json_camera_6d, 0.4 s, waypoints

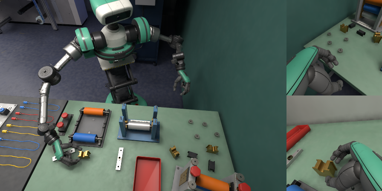R -345 314 785, 80 33 51, 6 78 -62, 40, tips 15 20 124, 23 75 125, 6 74 125, -10 40 66, -22 39 60. L 229 -26 953, -36 85 38, -79 -49 37, 38, tips 15 -21 124, 24 -73 125, 6 -73 125, -10 -41 66, -22 -39 59. Base. Camera 849, 1 -62 -78
{"right": {"position": [-0.345, 0.314, 0.785], "rotation": [0.602, -0.524, -0.603, 0.064, 0.784, -0.617], "gripper": 0.040, "thumb": [0.015, 0.020, 0.124], "index": [0.023, 0.075, 0.125], "middle": [0.006, 0.074, 0.125], "ring": [-0.010, 0.040, 0.066], "little": [-0.022, 0.039, 0.060]}, "left": {"position": [0.229, -0.026, 0.953], "rotation": [-0.498, 0.170, -0.850, -0.791, -0.491, 0.365], "gripper": 0.038, "thumb": [0.015, -0.021, 0.124], "index": [0.024, -0.073, 0.125], "middle": [0.006, -0.073, 0.125], "ring": [-0.010, -0.041, 0.066], "little": [-0.022, -0.039, 0.059]}, "base": [0.000, 0.000, 0.000]}

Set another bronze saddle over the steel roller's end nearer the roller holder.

{"right": {"position": [-0.340, 0.317, 0.789], "rotation": [0.602, -0.523, -0.603, 0.064, 0.784, -0.617], "gripper": 0.031, "thumb": [0.015, 0.021, 0.124], "index": [0.024, 0.072, 0.126], "middle": [0.006, 0.072, 0.125], "ring": [-0.010, 0.040, 0.066], "little": [-0.021, 0.039, 0.060]}, "left": {"position": [0.229, -0.027, 0.953], "rotation": [-0.498, 0.170, -0.850, -0.791, -0.491, 0.366], "gripper": 0.038, "thumb": [0.015, -0.021, 0.124], "index": [0.024, -0.073, 0.125], "middle": [0.006, -0.074, 0.125], "ring": [-0.010, -0.041, 0.066], "little": [-0.021, -0.039, 0.059]}, "base": [0.000, 0.000, 0.000]}
